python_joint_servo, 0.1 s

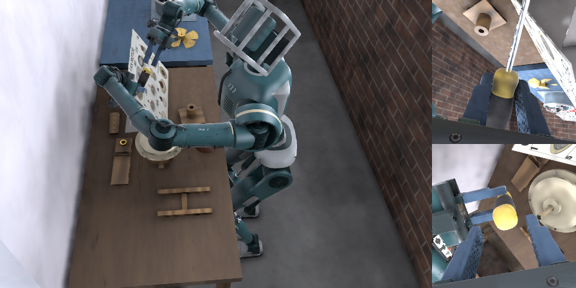R joints 103 58 -70 120 -78 68 -76, 429 -113 389, 41 58 -70, -42 -57 -71, 50. L joints 98 13 -84 62 -45 88 107, 476 -47 313, -40 -55 -73, 81 -59 0, 27. Torso joints 352. Base. Camera 221 1126 1371, -3 -64 -76, -100 1 3
right.servo_j([1.792, 1.011, -1.218, 2.103, -1.355, 1.194, -1.322])
right.gripper.move(0.050)
left.servo_j([1.706, 0.232, -1.468, 1.091, -0.793, 1.536, 1.869])
left.gripper.move(0.027)
torso.move(0.352)
base.move(0.000, 0.000, 0.000)

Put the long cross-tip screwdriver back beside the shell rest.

right.servo_j([1.808, 1.032, -1.197, 2.102, -1.318, 1.221, -1.336])
left.servo_j([1.699, 0.225, -1.475, 1.064, -0.805, 1.602, 1.787])
left.gripper.move(0.000)
